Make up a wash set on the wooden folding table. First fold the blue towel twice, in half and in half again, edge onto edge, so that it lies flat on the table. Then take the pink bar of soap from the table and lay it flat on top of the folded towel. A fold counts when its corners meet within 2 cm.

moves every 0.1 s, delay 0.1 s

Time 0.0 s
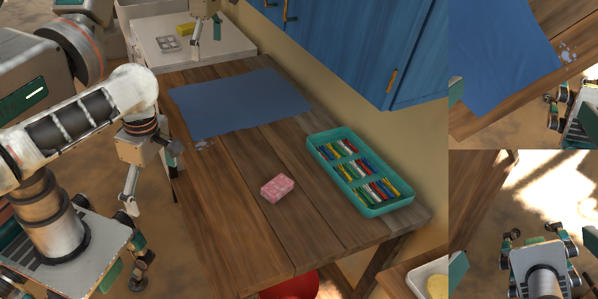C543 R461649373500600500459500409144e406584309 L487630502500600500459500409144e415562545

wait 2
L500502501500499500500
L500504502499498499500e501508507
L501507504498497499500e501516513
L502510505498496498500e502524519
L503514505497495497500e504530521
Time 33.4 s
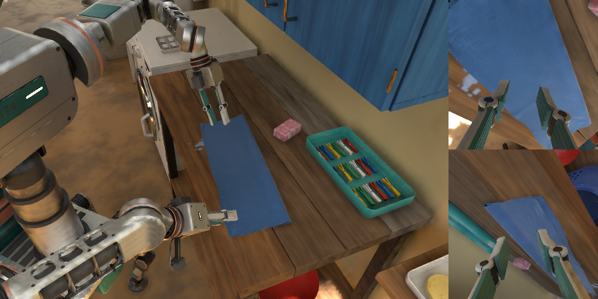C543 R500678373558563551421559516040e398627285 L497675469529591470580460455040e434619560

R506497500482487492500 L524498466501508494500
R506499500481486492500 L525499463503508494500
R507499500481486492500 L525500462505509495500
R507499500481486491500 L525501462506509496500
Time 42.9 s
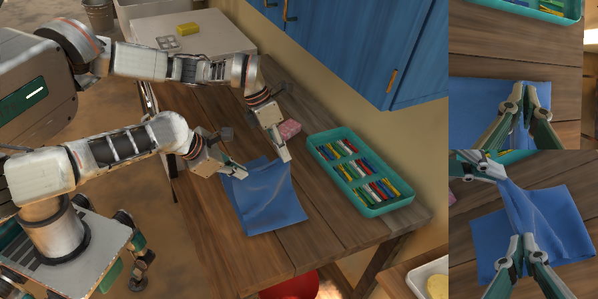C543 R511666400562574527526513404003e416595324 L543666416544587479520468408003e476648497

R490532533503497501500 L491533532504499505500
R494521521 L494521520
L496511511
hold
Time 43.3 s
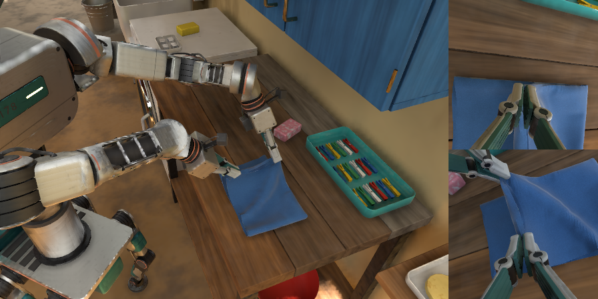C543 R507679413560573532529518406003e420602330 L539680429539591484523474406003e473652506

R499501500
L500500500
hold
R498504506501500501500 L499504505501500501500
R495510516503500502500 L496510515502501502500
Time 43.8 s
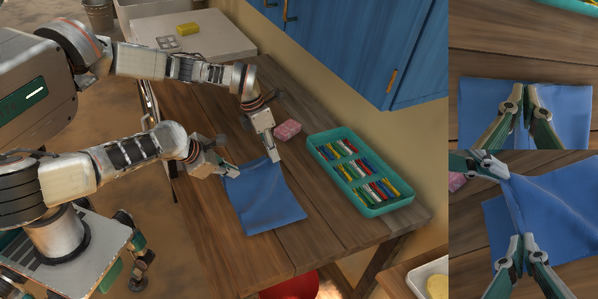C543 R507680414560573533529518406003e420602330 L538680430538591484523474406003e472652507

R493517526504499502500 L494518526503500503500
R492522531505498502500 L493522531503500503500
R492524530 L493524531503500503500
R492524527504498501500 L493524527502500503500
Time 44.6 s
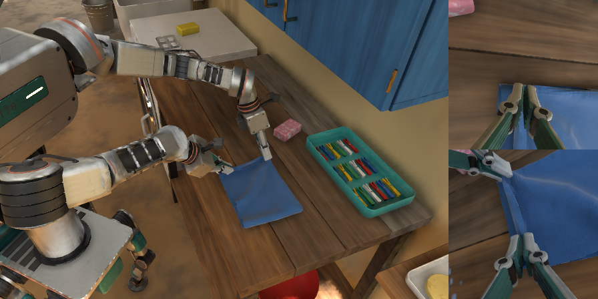C543 R503692429556573540531526409003e423613338 L535692445533594489524480405003e467655518

R499503503
L500501501
hold
hold
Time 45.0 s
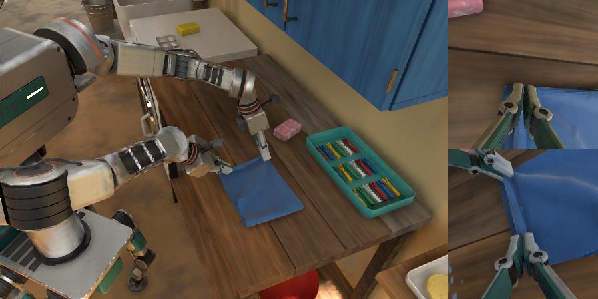C543 R502694431556573540532526409003e423615339 L534694447532594490525481405003e466655519

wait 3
L500500501
hold
hold
R500499500500500500519 L500500499505500501519
R500498500 L500499498510499503500
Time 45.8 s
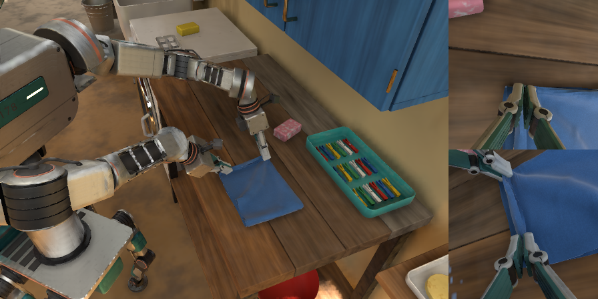C543 R502694431556573540531526409003e423615339 L534694447532594490525481405003e466655520

L501499496514498504500
L501499498515498504500
R498499504 L499500502512498503500
R497499509e500506502 L497500508
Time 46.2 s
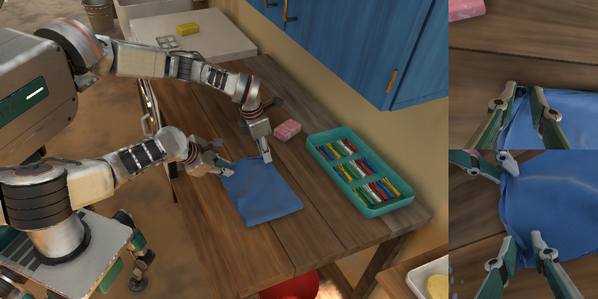C543 R502693431556573540531526409022e423615339 L535694446528596504527496404022e470653513

R495499514e501512504 L495500514
R494499516e501517504 L494499517
R492497516e501515504 L493495517
R492491513e500506502 L493489514
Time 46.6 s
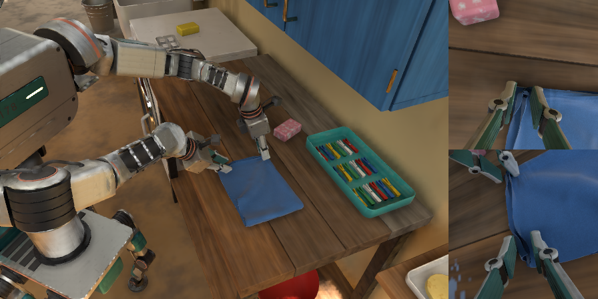C543 R501693435556573540531526409022e423618340 L533694450527596508528500404022e471651513

R490482508 L493479510
R489474502 L494470506
R488469497 L494466503
R489470495 L494466501
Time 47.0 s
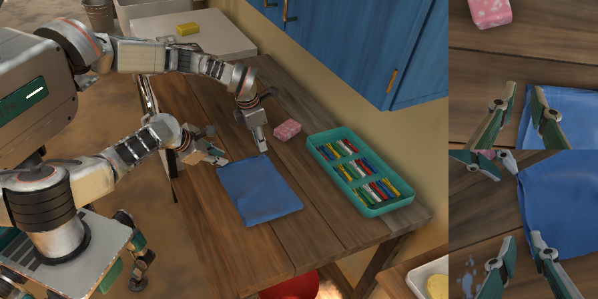C543 R498688437556573540532526409022e423617339 L531688453527596508528500404022e470648517

R493478496 L496477500
L498487500
hold
hold
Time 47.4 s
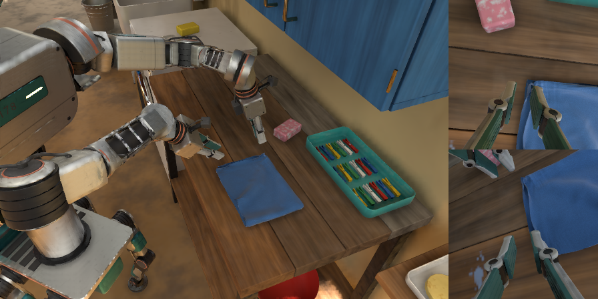C543 R495680436556573540532526409022e422611337 L529680454527596508528500404022e471642518

hold
R492490485499500502500 L491501489499500501478
R484481471497500504500 L482502478499499503500e505501489
R477473456496500505500 L472504468498499505500
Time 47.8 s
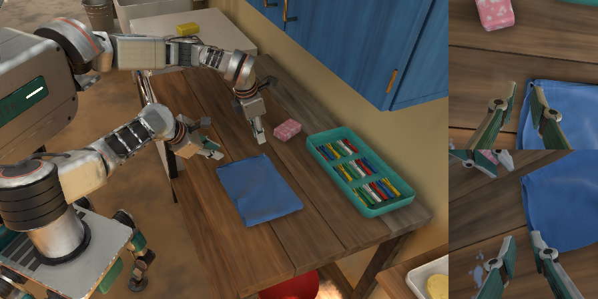C543 R494679434555574539531526409022e422611336 L528680452526596507528500404022e471642518

R472471450495499505500 L468504464498498508500
R471472447495499504500 L466507464497497510500
R470473446495499503500 L466508465496496512500
R470475445496499502500 L465511465495495513500e506500481
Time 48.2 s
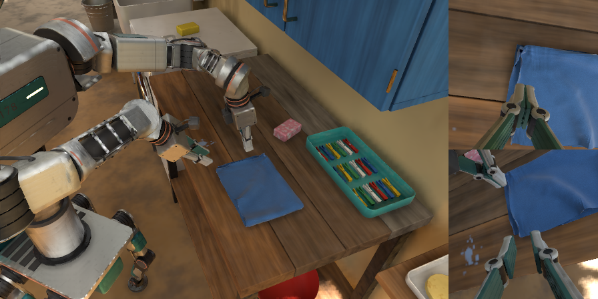C543 R487671420552577536530523408022e417600322 L520681442520598506530500405000e474641512

R469476444497499502500 L465512467496495513500e505504482
R470479445497499501500 L466516470496496511500
R471482447 L467518473497497509500
R474487454498499500500 L472520480498498506500
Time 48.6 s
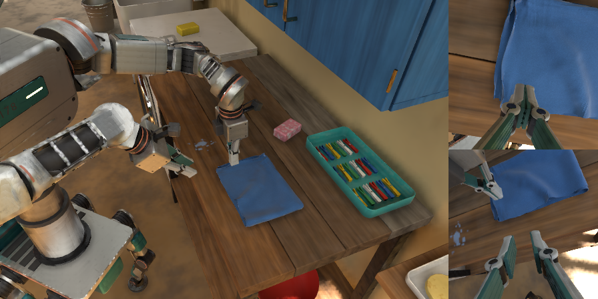C543 R476662400551579534531520407022e408592306 L507686430505600502535500406000e476641506

R478491462498499499500 L477520488499499504500
R485496475 L485520498
R493498487499500500500 L491518505
L495514509
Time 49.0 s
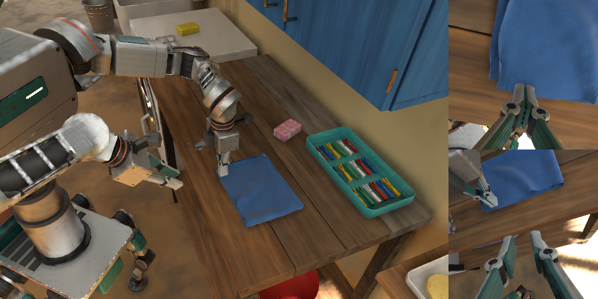C543 R469659388551579533532518407022e398589294 L500691426500600501537500407000e476645504

R500500500 L496510511
L496506512
L495503512
L495502512
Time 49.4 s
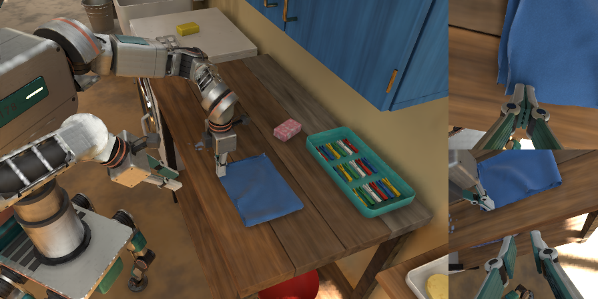C543 R469659387551580533532518407022e397588293 L498695430500600500537500407000e474647508

L496502511
L497502508
L498502505e497505504
Le498505502
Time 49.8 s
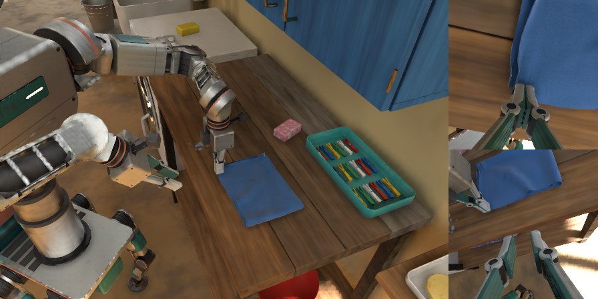C543 R469659387551580533532518407022e397588293 L497696433500600500537500407000e473647512

L500500501
L501494499
L501487498
L501478498
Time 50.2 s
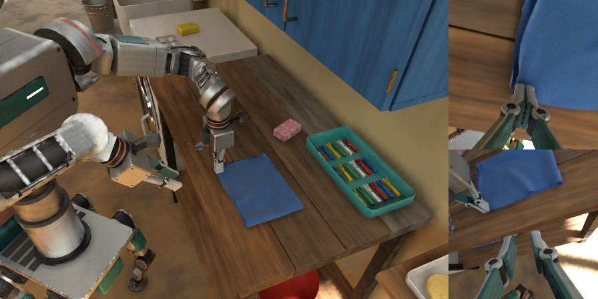C543 R469659387551580533532518407022e397589293 L497695433500600500537500407000e472648512

L500474499
L500479500
hold
hold
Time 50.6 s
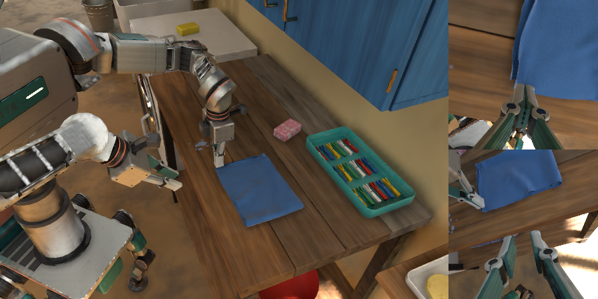C543 R469659387551580533532518407022e397588293 L497688433500600500537500407000e474642512

hold
hold
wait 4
L514491512503497495540
L530483523507495491540
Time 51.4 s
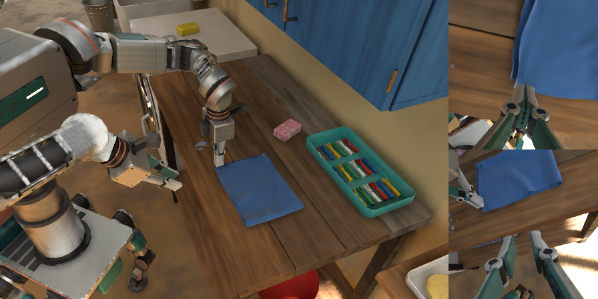C543 R469659387551580533532518407022e397588293 L497688433500600500537500407000e474642512

L545477535509492488540e502471509
L551477540510491488540e501472509
L555478544509489487540e499478510
L556480545508489485540e497488511
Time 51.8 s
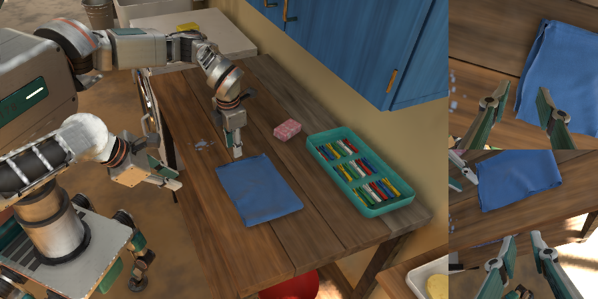C543 R469659387551580533532518407022e397588293 L511681444512599511545504411047e475634514

L556483546507490485540e496496510
L557486546506490487527e496501509
L558489546505491489500e497504505
L557494545504491492500
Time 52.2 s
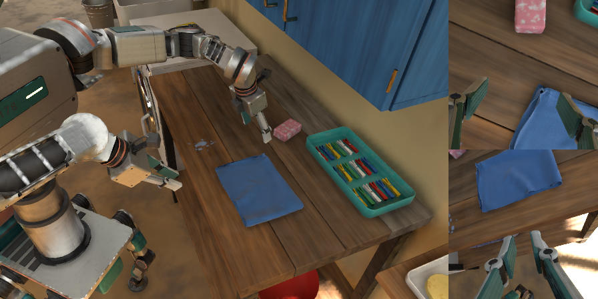C543 R469659387551580533532518407022e397588293 L529675459525595520556503417095e474632517

L556499544503491493500
L553504542502491494500
L545510536501493495500
L536513528501494496500
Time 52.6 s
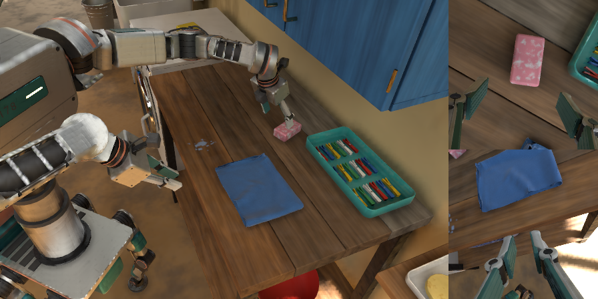C543 R469659387551580533532518407022e397588293 L547675474528592526565502424095e473633517

L522510517
L511506508
hold
hold
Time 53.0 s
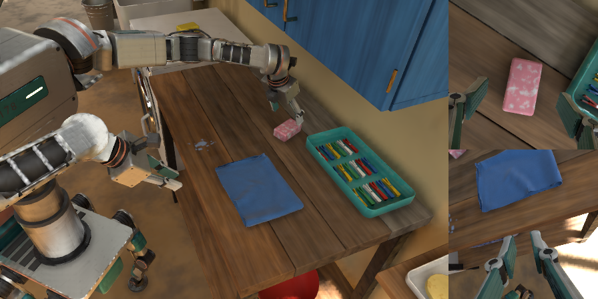C543 R469659387551580533532518407022e397588293 L555678480529591528568501427095e474635516

hold
hold
hold
L502514501
L504527503
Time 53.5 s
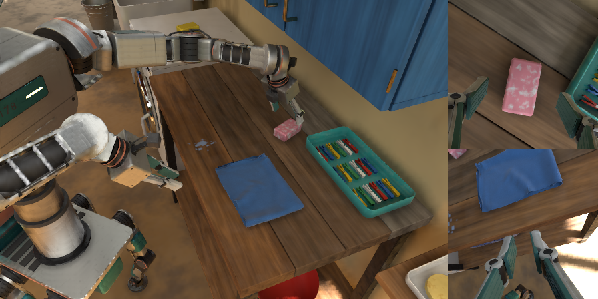C543 R469659387551580533532518407022e397588293 L555678479530591528568500426095e474636516

L506538505
L506539505
L505533505
L504526504
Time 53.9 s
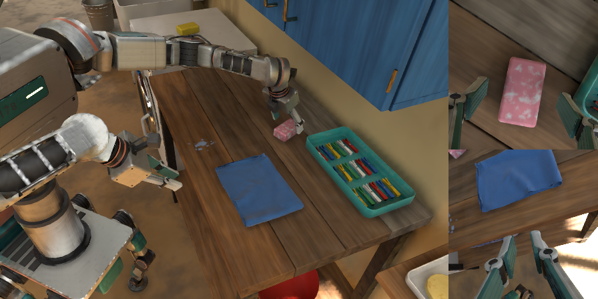C543 R469659387551580533532518407022e397588293 L557689481529591528568501427095e473640516

L503516503
hold
hold
L500501500
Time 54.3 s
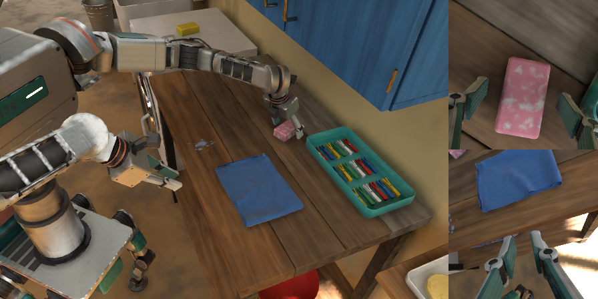C543 R469659387551580533532518407022e397588293 L558695482530591528568500426095e472643516

hold
hold
L500500500500500500460
L500500500500500500460
L500500500500500500460
